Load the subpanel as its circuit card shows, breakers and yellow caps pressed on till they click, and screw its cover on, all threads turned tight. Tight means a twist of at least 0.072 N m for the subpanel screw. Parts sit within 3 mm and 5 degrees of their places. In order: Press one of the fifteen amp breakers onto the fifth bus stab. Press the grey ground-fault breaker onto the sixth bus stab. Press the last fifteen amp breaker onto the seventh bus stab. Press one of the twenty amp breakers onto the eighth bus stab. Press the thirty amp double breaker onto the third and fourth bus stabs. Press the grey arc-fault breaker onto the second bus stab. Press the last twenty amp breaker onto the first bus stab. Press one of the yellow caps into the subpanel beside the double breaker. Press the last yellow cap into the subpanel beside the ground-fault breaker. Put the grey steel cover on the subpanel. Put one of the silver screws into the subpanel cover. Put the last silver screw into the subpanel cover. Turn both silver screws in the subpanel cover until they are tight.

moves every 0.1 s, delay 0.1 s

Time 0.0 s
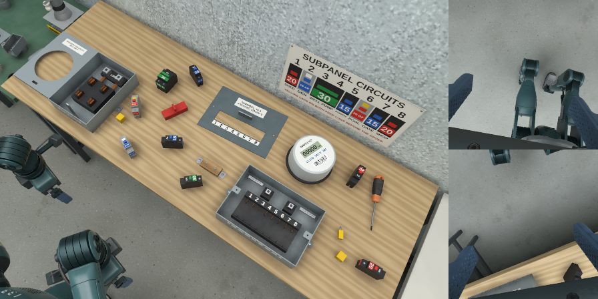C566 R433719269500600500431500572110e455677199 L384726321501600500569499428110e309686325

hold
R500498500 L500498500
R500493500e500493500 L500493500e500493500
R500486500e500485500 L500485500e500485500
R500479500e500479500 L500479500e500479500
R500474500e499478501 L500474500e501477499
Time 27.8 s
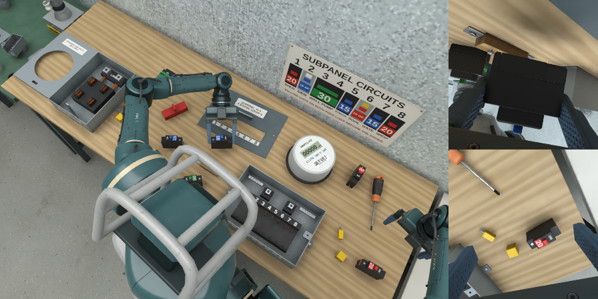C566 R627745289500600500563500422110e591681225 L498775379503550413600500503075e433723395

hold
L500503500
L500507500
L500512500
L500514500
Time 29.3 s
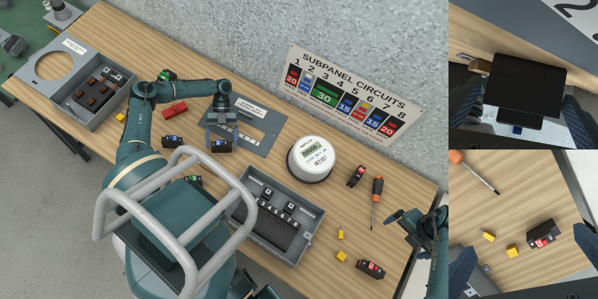C566 R627745289500600500563500422110e591681225 L498783379503550413600500503090e436726395

L500493500
L500485501
L500476500502500500500
L500472500504500500500
L500477500509500500500
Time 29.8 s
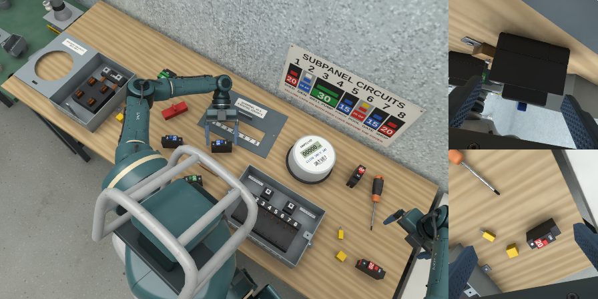C566 R627745289500600500563500422110e591681225 L498774379503552415600500504090e432722395

L500487500514500500500
L500495500517500500500
L500499500518500500500
L500500500519500500500
L500500501519500501500
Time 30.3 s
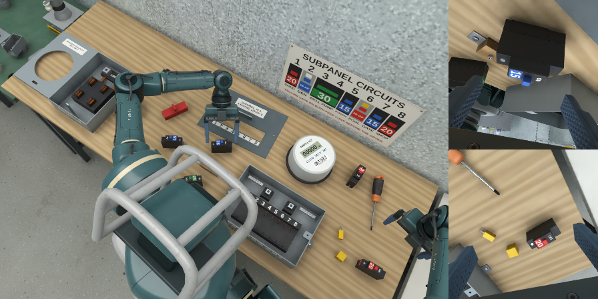C566 R627745289500600500563500422110e591681225 L498771379503576435600500504090e426716396

L500500502520500501500
L500500501520500500500
L500499501519500500500
L499498502519500500500e497490500
L500498502519500500500
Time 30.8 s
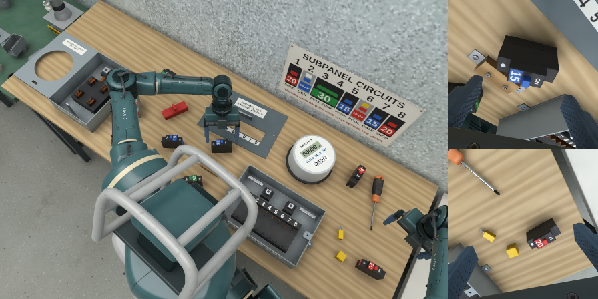C566 R627745289500600500563500422110e591681225 L498771380501594465600500504090e423711395

L500498502519500500500
L500498502519500500500
L500498502517500501500
L500498501513500501500
L500498500509501500500
